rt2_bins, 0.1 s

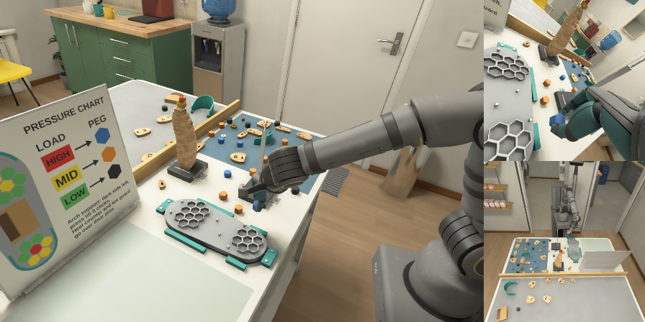R 487 -45 98, 0 0 -100, 46 -89 0, 9, tips 13 24 104, 13 53 105, 6 37 53. Base. Camera 403 482 596, 20 -79 -58, -95 -29 7

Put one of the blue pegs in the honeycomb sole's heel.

0 129 136 125 127 128 141 255 128 128 128 128 128 128 128 128 128 128 128 128
